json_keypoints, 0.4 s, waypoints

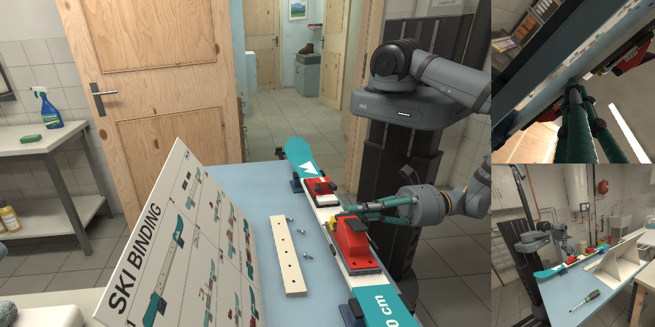R 458 166 53, 85 -53 0, 53 85 0, 10. Base. Camera 960 476 471, -49 -75 -45, -81 58 -7
{"arm": {"points": [356.4, 229.7, 52.8, 450.1, 153.3, 52.6, 465.9, 178.3, 52.5]}, "base": [0.0, 0.0, 0.000]}

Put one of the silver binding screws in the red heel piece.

{"arm": {"points": [366.6, 240.0, 193.0, 462.0, 168.0, 178.5, 472.8, 184.8, 179.6]}, "base": [-0.1, -0.1, 0.000]}
